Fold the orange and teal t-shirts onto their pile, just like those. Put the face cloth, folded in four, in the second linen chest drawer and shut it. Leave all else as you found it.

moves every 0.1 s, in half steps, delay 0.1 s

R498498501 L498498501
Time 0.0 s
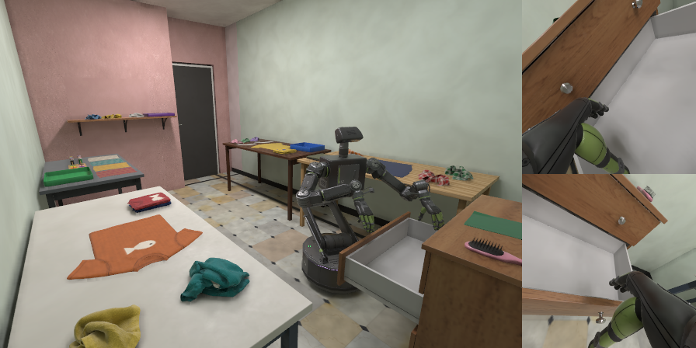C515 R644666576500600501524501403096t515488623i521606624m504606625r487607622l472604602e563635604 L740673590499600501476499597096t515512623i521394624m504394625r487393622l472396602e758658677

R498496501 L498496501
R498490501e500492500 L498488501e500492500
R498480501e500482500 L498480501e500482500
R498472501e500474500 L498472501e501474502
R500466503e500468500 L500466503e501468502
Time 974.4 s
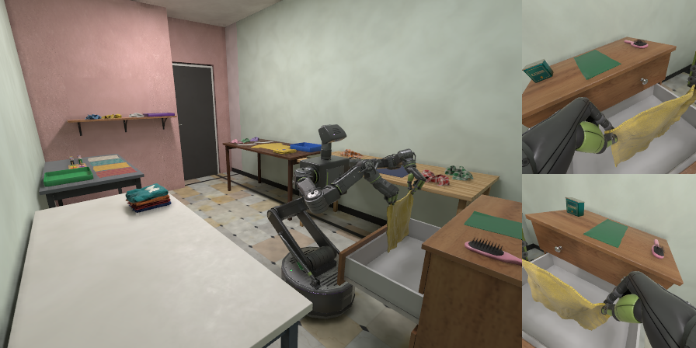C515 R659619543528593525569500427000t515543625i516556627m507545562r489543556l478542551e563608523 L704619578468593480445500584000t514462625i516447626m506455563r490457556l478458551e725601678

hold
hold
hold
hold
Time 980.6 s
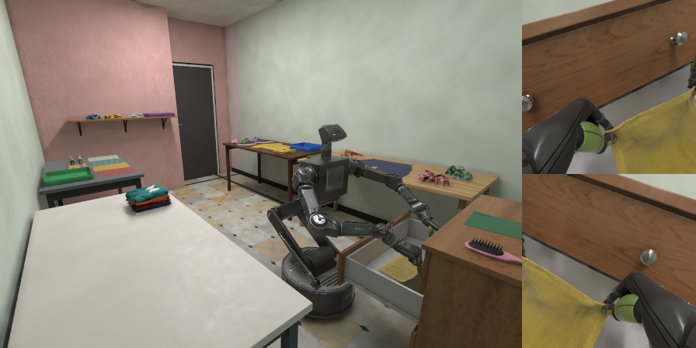C515 R682684514543590503565471430000t515543625i516556627m507545562r489543556l478542551e568642534 L728684550484589458448529580000t514461625i516446626m506455563r490457556l478458551e721630664

R478516531513500508500e491494494 L479516533513500508500
R480518530513500511500 L478516531514500509500
R481516529513500511500 L483516527513500511500
R483516527513498508500 L483518527513500511500
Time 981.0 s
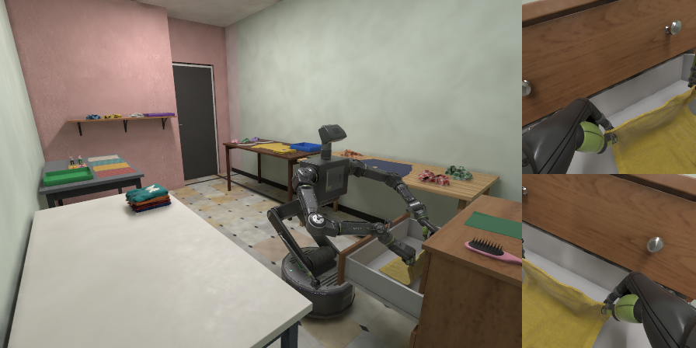C515 R678688521537592512567482428000t515543625i516556627m507545562r489543556l478542551e566641533 L723688557478592467446517583000t514461625i516447626m506455563r490457556l478458551e722628667

R485520523513498508500 L483518525513500508500
R485520523513500511500 L485518523513500508500e503490500
R487520522513500511500 L487520522511500509500e503488498
R487520522511500509500 L488520521511500509500
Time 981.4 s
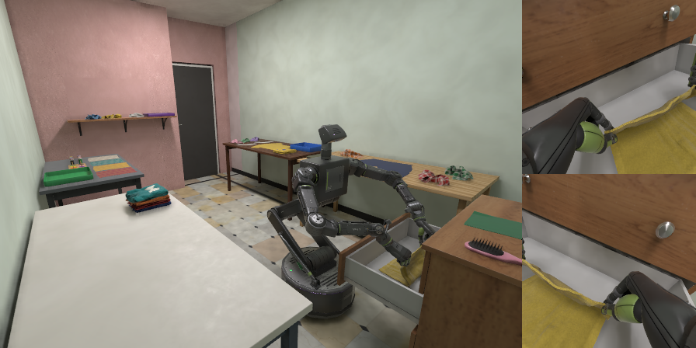C515 R674693527531593521568494427000t515543625i516556627m507545562r489543556l478542551e566641533 L720693563472593475445506584000t514461625i516447626m506455563r490457556l478458551e723626668

R487522519510500507500 L488520521511500509500
R487520519510500507500 L487520519510502507500
R489520518510500507500 L489520518509500506500
R490520517509500506500 L487520517509500506500
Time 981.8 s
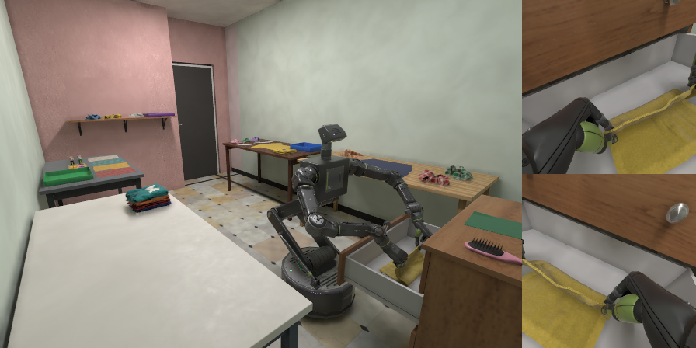C515 R672697531526593527568502427000t515543625i516556627m507545562r489543556l478542551e566642533 L718697567467593482446497584000t514461625i516447626m506455563r490457556l478458551e723625668

R489518515508500504500 L489516515509500506500
R491512511506500505500 L493510510506500505500
L496504505
hold
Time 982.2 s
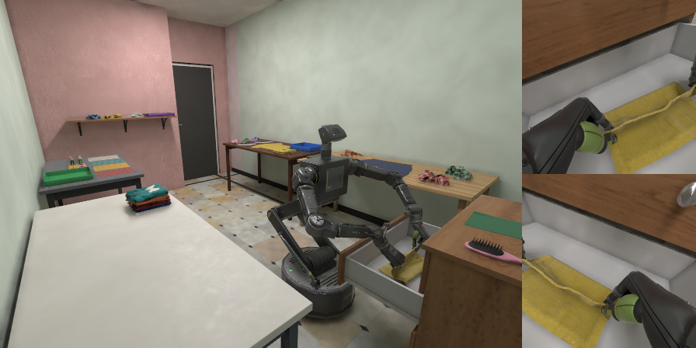C515 R670701535521592533568510427000t515543625i516556627m507545562r489543556l478542551e566643534 L716701570463592487446489583000t514461625i516447626m506455563r490457556l478458551e723626668

hold
hold
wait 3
R493504508502502499500 L495504506
R489512515504502499500 L491510514501502502500
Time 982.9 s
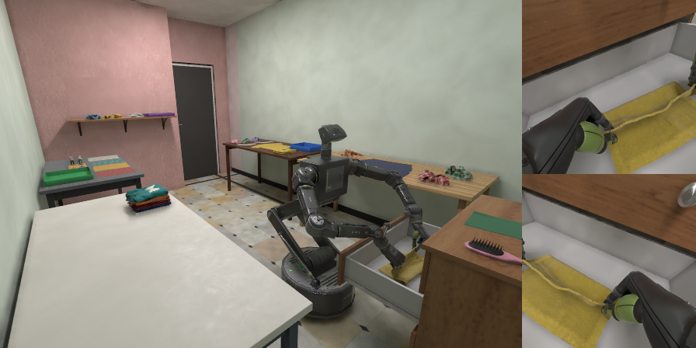C515 R670701534522592533568510427000t515543625i516556627m507545562r489543556l478542551e566643534 L716701570463592487446489583000t514461625i516447626m506455563r490457556l478458551e723626668

R485516521504502499500 L489514518502502503500
R484516522504502499500 L489516518502502503500
R482518523506502501500 L487518519502502503500
R484520522507502500500 L487518519501502504500
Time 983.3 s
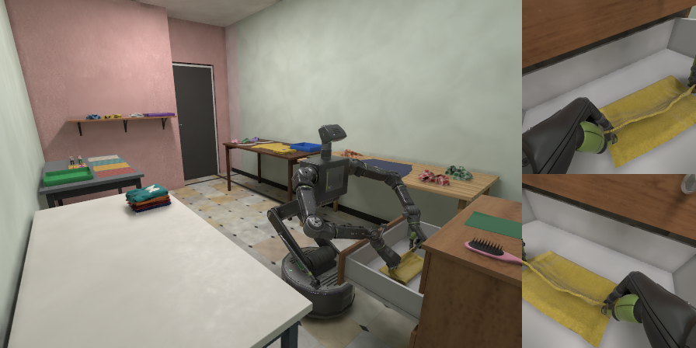C515 R667705539523591536567512427000t515543625i516556627m507545562r489543556l478542551e563646535 L714705574461591489447487584000t514461625i516447626m506455563r490457556l478458551e722627670

R484520519506502498500 L489520518502502506500
R486520518504502499500e488508504 L490520517502502506500
R487518517504502499500 L491516514
R488514514504502499500 L492514513500500503500
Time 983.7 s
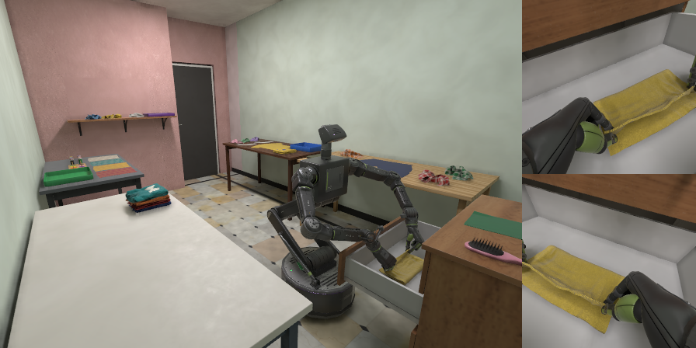C515 R664710543523589539566515426000t515543625i516556627m507545562r489543556l478542551e561648537 L711710578457590491449484584000t514461625i516447626m506455563r490457556l478458551e722628671

R490512510504502499500 L493510510499500506500
R491510509503502498500 L494510509
hold
hold
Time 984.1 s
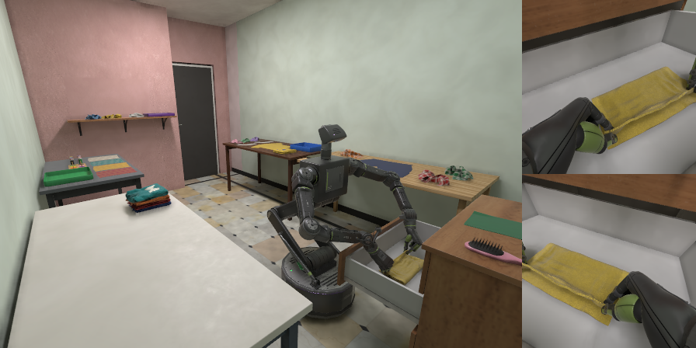C515 R662712545525588541565517426000t515543625i516556627m507545562r489543556l478542551e559650538 L710712580454588490449483584000t514461625i516447626m506455563r490457556l478458551e722629672

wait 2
R498498501t505537481i508460478m500500501r500500501 Lt506463480i508537478m500500501r500500501
R498498501501500502500t503516492i504479490m500498503r501498503l501499503 L497496502t503482491i503517491m500501505r500501502l500500502
R497498502t501490499i500504498m500498509r500497508l501498507 L497496502500500503500t501505498i499493498m500501509r500501505l501503505
Rt501482499i499515499m500500507r500498505l500499505 Lt500514500i497483500m500499507r500502505l501503507
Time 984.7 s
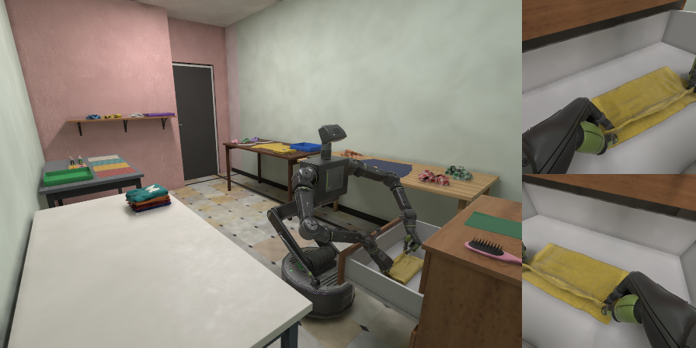C515 R662712546525588542565517426000t514542625i516556627m507544565r490542558l478541553e559650538 L710712580454588490449483584000t516462624i520447626m506456566r490457557l478458552e722629672

Rt501480499i499515499m500500506l500499502 Lt499517500i495482499m500500506
Ri499511500m500500504r500500502l500500502 L498496501t499512501i497488500r500500502l500500504
Rt500495500i500502500 Lt500503500i499497500r500500502
Rt500500501r500500502 Lr500500502
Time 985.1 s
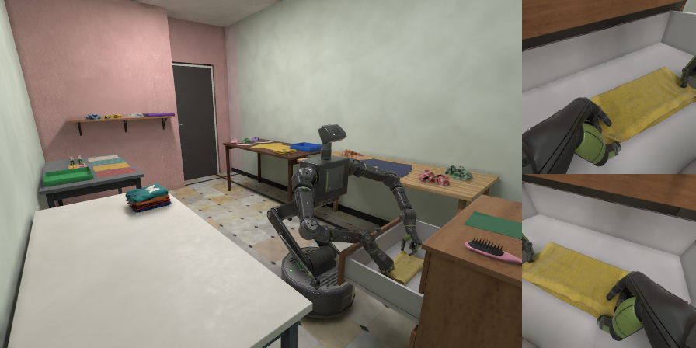C515 R662712546524588542565517426019t515523624i515571625m507543573r490540563l478539558e559650538 L710712580453588490449482584019t515477624i515429625m506456574r490459562l478461559e722629673

Rr500500502l501500501 Li500502500m500500501r500500502
Rr500500502 Lr500500502
Li500501500
Lr500501501
R497498500 Lr500501501
R491498494 L508498507
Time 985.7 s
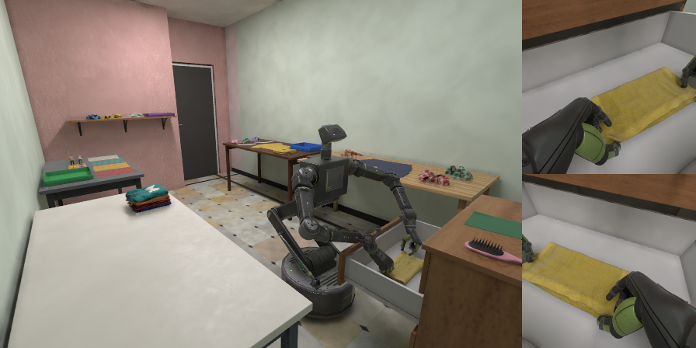C515 R662712546524588542565517426018t515524625i515570625m507543574r490540566l479539559e559650538 L710712580453588490449483584018t515476624i515430625m506456574r490459565l478461560e722629673

R482496489 L517496513
R477494485 L522494516
R475492483 L522492516
R476490481 L523490515
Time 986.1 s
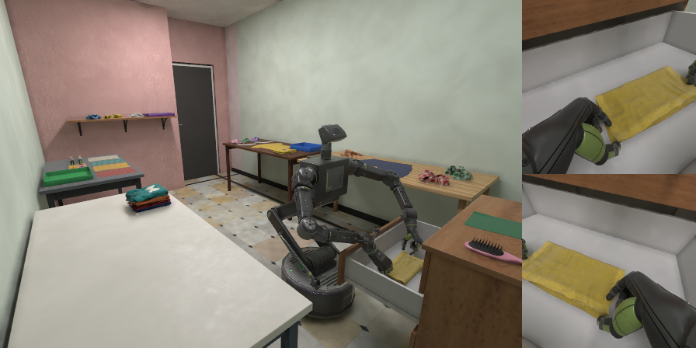C515 R659712544524588542565517426018t515524625i515570625m507543574r490540566l479539559e556649537 L713712583453588490449483584018t515476624i515430625m506456574r490460566l478461560e722628674

R479486481 L523488515500502497500
R480484483500498500500 L522486513
R484480485497494500500 L518480511499504496500
R488472484493490500500 L516472505498508494500
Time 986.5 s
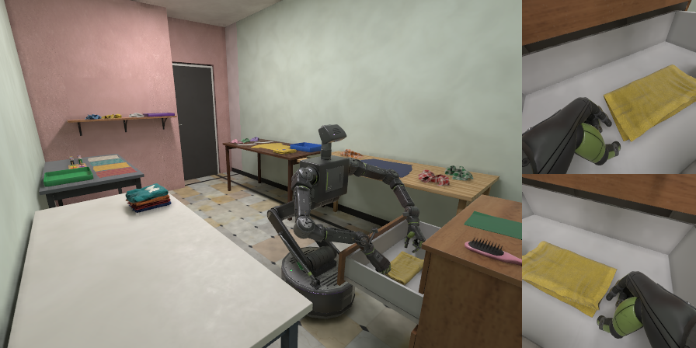C515 R655710540524588542565517426018t515524625i515570625m507543574r490540566l479539559e551647536 L718710586454589491450483585018t515476624i515430625m506456574r490460566l478461560e722626677

R491462484490488503500 L517462503499512491500
R493452483490488503500e497464480 L516454501499514488500e505474506
R495446484490486503500 L516446498499514488500
R498442484490488503500 L514442495499512488500
